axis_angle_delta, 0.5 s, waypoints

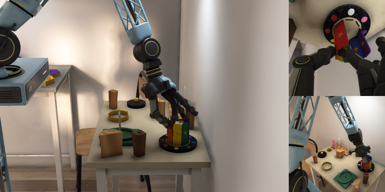R 665 -15 902, 30 -27 -92, 80 59 9, 0, tips 0 -13 175, 30 95 176, 0 8 177, -30 104 173. Camera 561 -1280 1462, 1 94 -34, 100 -1 -1

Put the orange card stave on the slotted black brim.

position: 0.0 0.0 -0.6; thumb: 0.0 0.9 -0.4; index: 0.0 0.1 0.0; middle: 0.0 -1.1 -0.4; ring: 0.0 0.3 -0.2
